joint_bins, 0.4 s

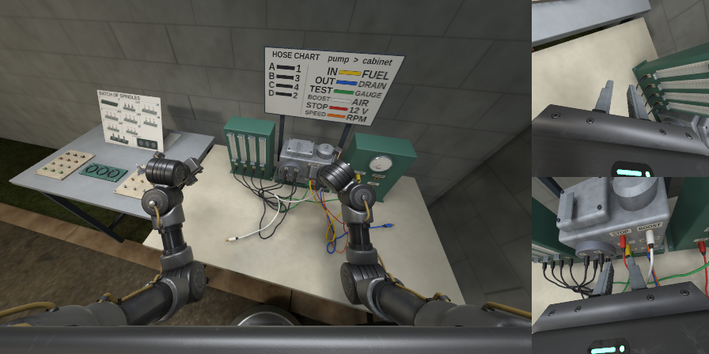R joints 22 1 -2 111 -41 -88 54, 617 -198 194, 70 2 -71, -11 -98 -14, 25. L joints 21 -6 13 116 -22 -95 45, 603 275 212, 67 1 -74, 46 -79 40, 25. Torso joints 874. Base. Head 0 48. Camera 129 0 718, 67 0 -74, 0 -100 0

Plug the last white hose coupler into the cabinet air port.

139 125 106 109 109 156 118 68 128 128 128 128 128 128 128 59 128 128 128 128 128 128
